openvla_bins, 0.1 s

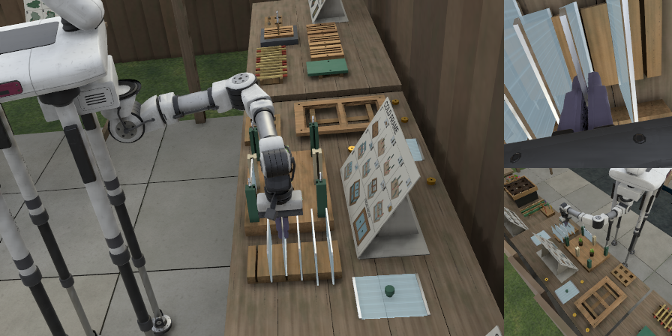R 82 170 1402, 12 82 57, -99 8 9, 3. Base. Camera 1058, -11 -82 -56

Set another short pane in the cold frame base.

127 112 123 128 128 128 0 128 128 128
